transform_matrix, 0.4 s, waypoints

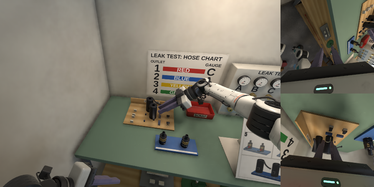R 671 -262 65, 29 69 -67, -93 36 -4, 24. L 354 26 47, 20 -60 -78, 68 -49 55, 35. Base. Camera 156 -20 553, 80 -19 -56, -23 -97 0
right matrix: -0.214 -0.932 0.292 0.671 -0.632 0.360 0.687 -0.262 -0.745 -0.038 -0.666 0.065; gripper: 0.024
left matrix: 0.707 0.677 0.204 0.354 0.638 -0.487 -0.597 0.026 -0.305 0.552 -0.776 0.047; gripper: 0.035
base: 0.000 0.000 0.000

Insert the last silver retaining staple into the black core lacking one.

right matrix: 0.090 -0.968 0.235 0.627 -0.875 0.036 0.483 -0.267 -0.476 -0.249 -0.843 0.112; gripper: 0.019
left matrix: 0.707 0.677 0.204 0.354 0.638 -0.487 -0.597 0.026 -0.304 0.552 -0.776 0.047
